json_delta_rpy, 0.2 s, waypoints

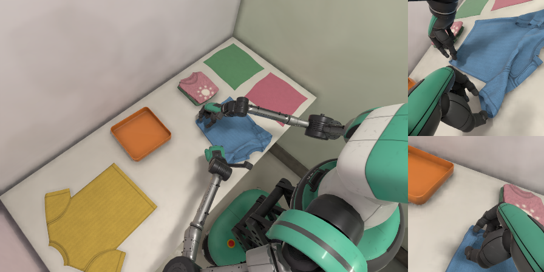R 561 -56 51, 4 34 -94, 100 -10 0, 17, tips 15 24 124, 15 69 125, 6 43 74, -9 40 65, -21 39 59. L 384 43 60, -7 -7 -100, -74 67 0, 18, tips 16 -24 124, 15 -70 125, 6 -43 74, -10 -40 66, -22 -39 59. Base. Camera 235 414 992, 26 -39 -88, -71 -69 10

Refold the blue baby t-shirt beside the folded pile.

{"right": {"position": {"x": 0.2, "y": 1.4, "z": -1.9}, "rotation": {"roll": -0.5, "pitch": 0.0, "yaw": -0.8}, "thumb": {"thumb_x": 0.0, "thumb_y": 0.4, "thumb_z": 0.1}, "index": {"index_x": 0.2, "index_y": -0.1, "index_z": -0.3}, "middle": {"middle_x": -0.1, "middle_y": -0.2, "middle_z": -0.5}, "ring": {"ring_x": 0.0, "ring_y": 0.0, "ring_z": -0.6}, "little": {"little_x": 0.2, "little_y": 0.0, "little_z": 0.0}}, "left": {"position": {"x": 0.7, "y": -3.5, "z": -2.3}, "rotation": {"roll": 0.0, "pitch": -0.2, "yaw": 1.0}, "grip": 0.18, "thumb": {"thumb_x": 0.2, "thumb_y": 0.4, "thumb_z": -0.2}, "index": {"index_x": 0.1, "index_y": -0.1, "index_z": -0.1}, "middle": {"middle_x": -0.1, "middle_y": -0.3, "middle_z": 0.2}, "ring": {"ring_x": 0.0, "ring_y": 0.0, "ring_z": 0.2}, "little": {"little_x": 0.5, "little_y": -0.2, "little_z": -0.4}}, "base": {"forward": -0.3, "left": 0.0, "turn_left": 0.0}}
